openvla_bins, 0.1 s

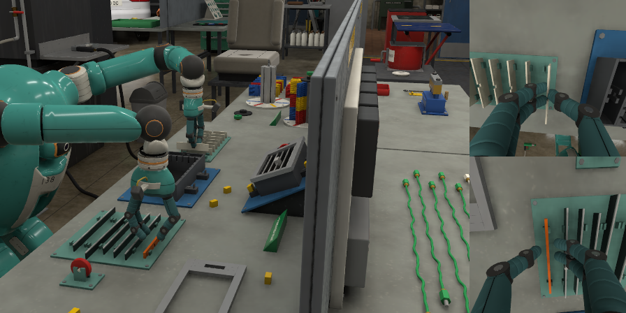R -171 157 1124, -6 94 33, -97 -13 20, 19, tips 0 -19 145, 12 17 147, -12 17 147. L -125 -44 1668, 0 93 37, -23 36 -90, 0, tips 0 7 144, 12 -7 146, -12 -7 146. Base. Camera 554, 0 -95 -32

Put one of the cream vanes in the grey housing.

128 128 128 128 128 128 39 128 128 128 128 128 128 128 128 128 124 129 109 128 128 128 0 128 128 128 128 128 128 128 128 128 128 128 128
